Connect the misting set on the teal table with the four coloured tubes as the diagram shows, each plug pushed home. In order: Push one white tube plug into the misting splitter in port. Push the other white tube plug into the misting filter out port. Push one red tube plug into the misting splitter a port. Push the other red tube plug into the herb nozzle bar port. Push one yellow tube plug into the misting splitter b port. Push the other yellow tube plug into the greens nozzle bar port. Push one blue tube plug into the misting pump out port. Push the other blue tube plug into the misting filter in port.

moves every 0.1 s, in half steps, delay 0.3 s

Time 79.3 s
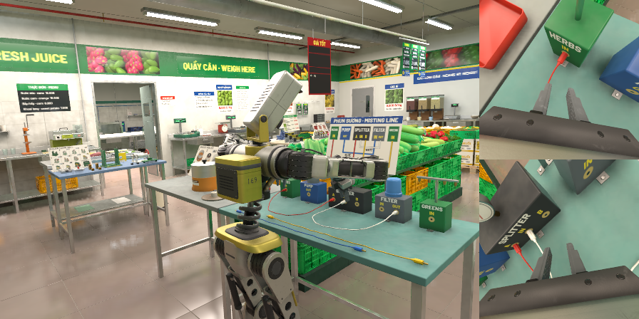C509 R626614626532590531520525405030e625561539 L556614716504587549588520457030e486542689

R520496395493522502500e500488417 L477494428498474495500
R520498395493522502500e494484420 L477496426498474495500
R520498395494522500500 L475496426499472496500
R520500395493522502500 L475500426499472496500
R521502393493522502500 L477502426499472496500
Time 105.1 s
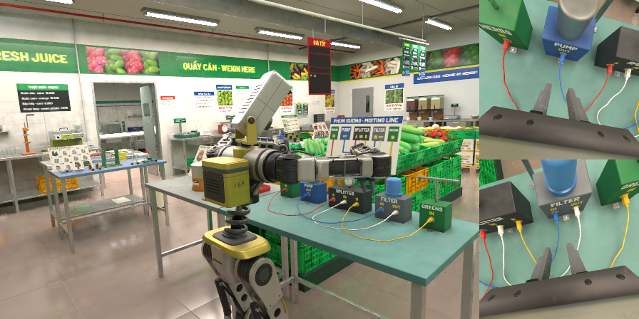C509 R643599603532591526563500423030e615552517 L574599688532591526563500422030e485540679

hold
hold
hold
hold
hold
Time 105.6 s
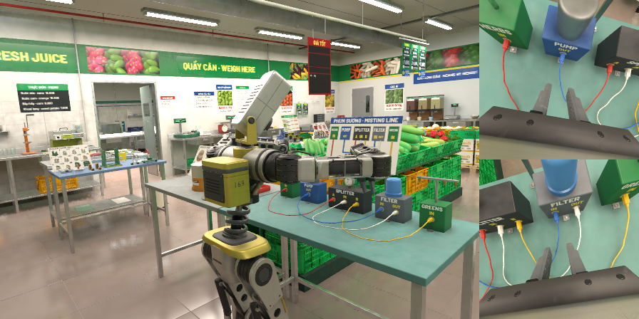C509 R643600603532591526563500423030e615552517 L574599688532591526563500422030e485540679

hold
hold
hold
hold
hold
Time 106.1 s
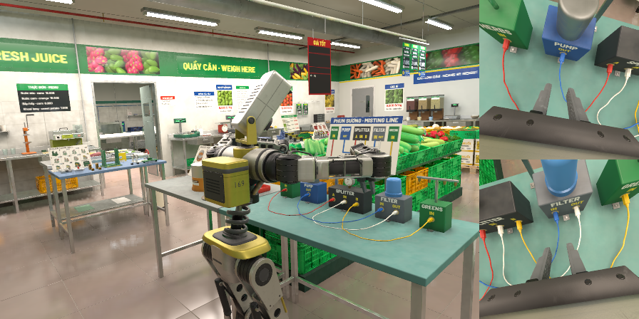C509 R643600603532591526563500423030e615552517 L574599688532591526563500422030e485540679

done
